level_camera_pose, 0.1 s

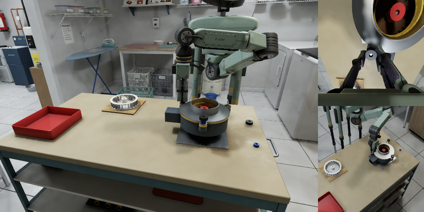R 96 311 769, 0 100 0, -22 0 -97, 27. Base. Camera 456, -1 42 91, 100 3 0
R524578442500600500478500403027 B500500500

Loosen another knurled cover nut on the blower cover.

R524578442500600500482500402017
